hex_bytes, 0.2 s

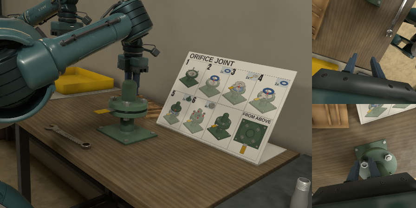R -63 277 1099, 2 100 0, 67 -1 -74, 27. L -309 190 1204, 0 100 0, -61 0 -79, 40. Base. Camera 412, 2 28 96, 100 -8 0

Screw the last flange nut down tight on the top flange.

7F97DF7FF7FB806263B1C800800800800800800A19800800800
